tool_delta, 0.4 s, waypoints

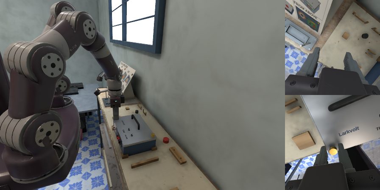R -123 392 656, 1 100 0, 20 0 -98, 28. L -165 329 888, 21 95 23, 73 1 -69, 60. Base. Camera 1336, 2 38 93, 100 -5 0

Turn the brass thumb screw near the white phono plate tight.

R500500500500500395500 L500500500500500500500 B500500500
